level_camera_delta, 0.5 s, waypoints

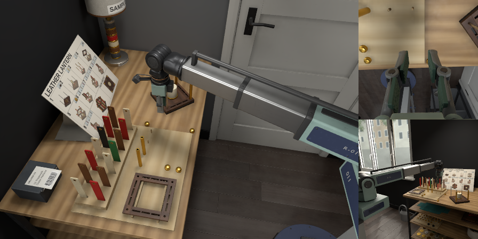R -62 743 752, 0 100 0, 18 0 98, 30. Base. Camera 917, 1 74 68, 100 -1 0

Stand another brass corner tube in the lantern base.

R433527392500500500500 B500500500
